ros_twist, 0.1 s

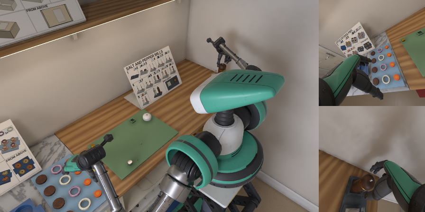R 452 -726 177, 2 -1 -100, -17 -99 1, 68, tips 15 5 125, 24 88 126, 6 88 125, -10 41 65, -22 40 58. L 342 480 239, 0 0 -100, -96 -26 0, 96, tips 15 12 123, 21 -106 124, 4 -106 125, -13 -107 122, -28 -104 102. Base. Camera -231 654 1037, 52 -55 -65, -73 -69 0

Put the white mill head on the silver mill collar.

right_twist: {linear: {x: 0.069, y: 0.174, z: 0.085}, angular: {x: 0.01, y: 0.02, z: 0.32}}
right_gripper: {position: 0.068}
right_thumb: {thumb_x: 0.000, thumb_y: 0.000, thumb_z: 0.000}
right_index: {index_x: 0.000, index_y: 0.000, index_z: 0.000}
right_middle: {middle_x: 0.000, middle_y: 0.000, middle_z: 0.000}
right_ring: {ring_x: 0.000, ring_y: 0.000, ring_z: 0.000}
right_little: {little_x: 0.000, little_y: 0.000, little_z: 0.000}
left_twist: {linear: {x: 0.000, y: 0.000, z: 0.000}, angular: {x: 0.00, y: 0.00, z: 0.00}}
left_gripper: {position: 0.096}
left_thumb: {thumb_x: 0.000, thumb_y: 0.000, thumb_z: 0.000}
left_index: {index_x: 0.000, index_y: 0.000, index_z: 0.000}
left_middle: {middle_x: 0.000, middle_y: 0.000, middle_z: 0.000}
left_ring: {ring_x: 0.000, ring_y: 0.000, ring_z: 0.000}
left_little: {little_x: 0.000, little_y: 0.000, little_z: 0.000}
cmd_vel: {linear: {x: 0.000, y: 0.000}, angular: {z: 0.00}}
